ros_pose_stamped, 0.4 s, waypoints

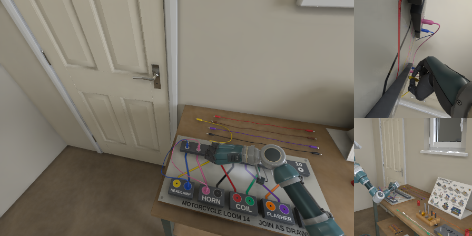R 524 -25 900, 66 59 -47, -64 76 7, 0, tips 17 36 107, 19 55 108, 6 45 62, -10 43 56, -22 41 51. Base. Camera 131 16 1433, 70 18 -69, 24 -97 0
pose: {position: {x: 0.5236, y: -0.0251, z: 0.8999}, orientation: {x: -0.278, y: 0.810, z: 0.203, w: 0.475}}
gripper: {position: 0.0000}
thumb: {thumb_x: 0.0172, thumb_y: 0.0360, thumb_z: 0.1073}
index: {index_x: 0.0186, index_y: 0.0549, index_z: 0.1083}
middle: {middle_x: 0.0061, middle_y: 0.0447, middle_z: 0.0623}
ring: {ring_x: -0.0099, ring_y: 0.0433, ring_z: 0.0557}
little: {little_x: -0.0220, little_y: 0.0414, little_z: 0.0507}
base: {forward: 0.0000, left: 0.0000, turn_left: 0.000}

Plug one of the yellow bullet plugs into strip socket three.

pose: {position: {x: 0.5217, y: -0.0256, z: 0.8859}, orientation: {x: -0.277, y: 0.813, z: 0.207, w: 0.468}}
gripper: {position: 0.0009}
thumb: {thumb_x: 0.0222, thumb_y: 0.0650, thumb_z: 0.0834}
index: {index_x: 0.0253, index_y: 0.0294, index_z: 0.0852}
middle: {middle_x: 0.0061, middle_y: 0.0448, middle_z: 0.0628}
ring: {ring_x: -0.0104, ring_y: 0.0428, ring_z: 0.0558}
little: {little_x: -0.0216, little_y: 0.0418, little_z: 0.0511}
base: {forward: -0.0001, left: -0.0003, turn_left: 0.000}
